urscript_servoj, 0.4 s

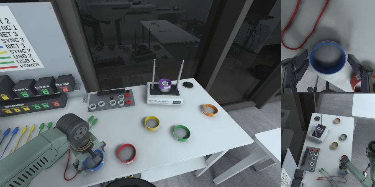R joints -101 95 92 144 89 85 99, 479 139 788, 0 0 -100, 61 -79 0, 96. Torso joints 618. Base. Head -12 42. Camera 238 -17 1355, 73 -15 -67, -21 -98 0
servoj([-1.7571, 1.6544, 1.6077, 2.5147, 1.5505, 1.4831, 1.7290])
rq_move(51)
set_torso([0.618])
set_base([0.000, 0.000, 0.0000])
set_head([-0.2096, 0.7318])

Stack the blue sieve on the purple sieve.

servoj([-1.7602, 1.6544, 1.6084, 2.5170, 1.5516, 1.4823, 1.7297])
rq_move(94)
set_base([0.000, 0.000, 0.0001])
